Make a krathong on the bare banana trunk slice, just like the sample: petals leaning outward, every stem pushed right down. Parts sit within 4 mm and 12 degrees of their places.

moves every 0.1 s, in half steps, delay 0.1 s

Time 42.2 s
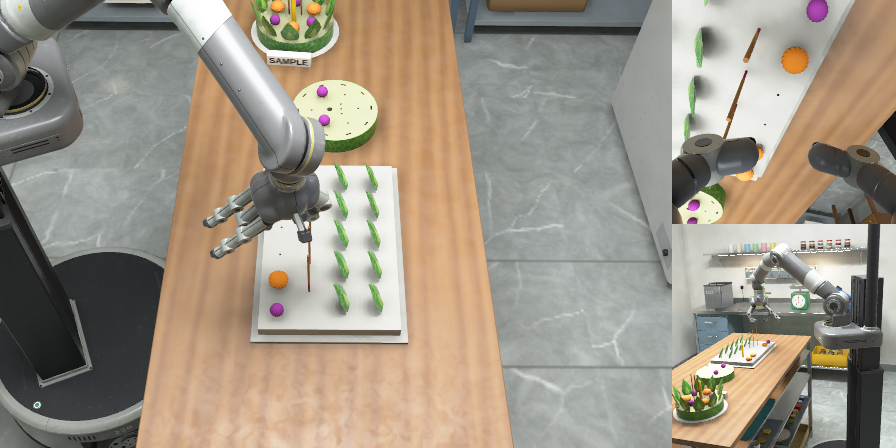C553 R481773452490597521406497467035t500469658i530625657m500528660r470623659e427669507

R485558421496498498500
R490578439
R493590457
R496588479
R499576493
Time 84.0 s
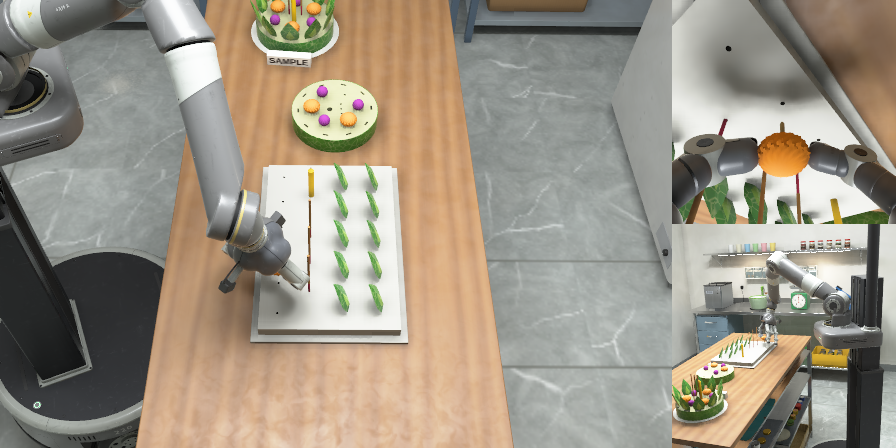C553 R479799455520594528423498564032t500471658i530605671m500526660r470606671e431674508

R502404510500490500500m500496498
R507400523500474500500t500503499i500497502m500495498r500497501
R513406539501456503500i500494503m500494498r500496502
R519424555501440503500t500504498i500493504m500493497r500494503
R521446564501428503500t500505498i500494503m500492497r500494503
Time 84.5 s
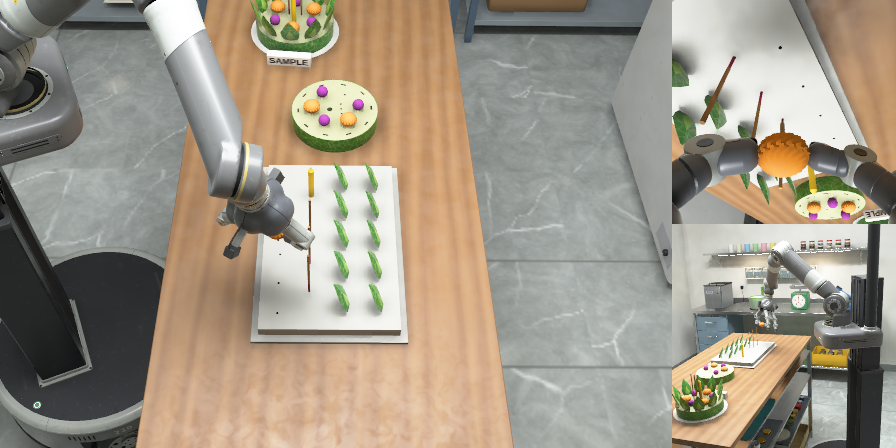C553 R481773461513594531410498543032t500471658i530602673m500526660r470602673e422663512

R522462569502424501500i500495502r500494503
R523474570502424501500
R523484570502424501500t500506499i500498501m500491497
R523492572501424503500i500499501
R523498572501424503500
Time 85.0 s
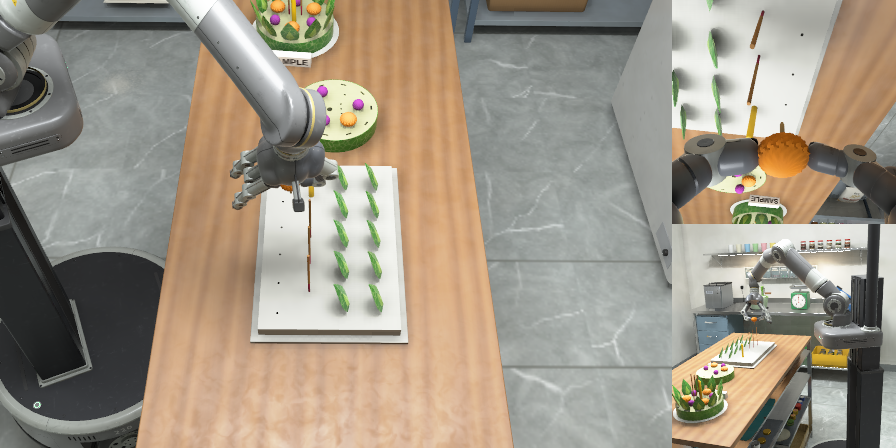C553 R486765480489594532404497473031t500471658i530596676m500526660r470596676e423663516

R523500572502424501500
R520502573500426500500
R520506573500426500500
R519510574500426500500
R520512573500426500500
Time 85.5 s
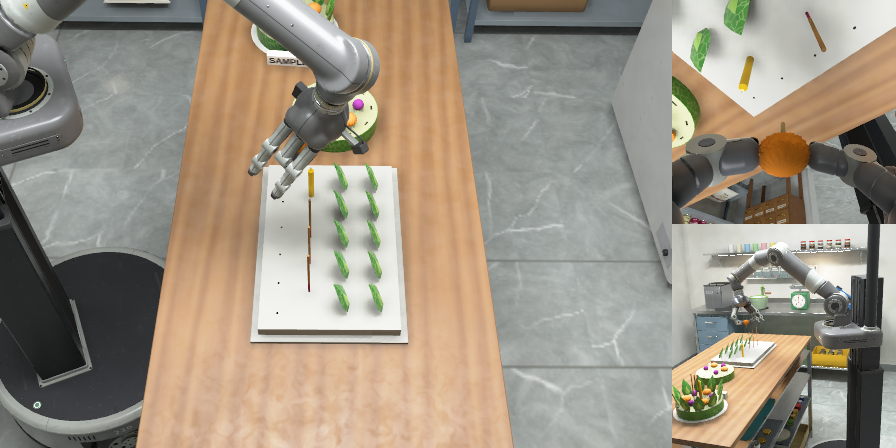C553 R491766499470594516446497416031t500472658i530595676m500526660r470596676e427667524

R520512573500426500500
R517516574499426502500
R517518574497426501500
R517518574498426499500
R518518572501426498500
